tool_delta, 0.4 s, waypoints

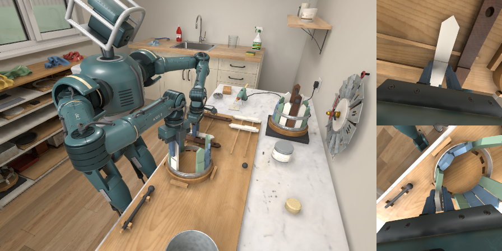R -41 502 628, 1 100 0, 73 0 68, 15. L 47 606 914, 0 100 0, -36 0 -93, 30. Base. Camera 1501, 1 53 85, 100 -2 0

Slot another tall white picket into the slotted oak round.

R499508426496502497509 L520513450485514530491 B500500500
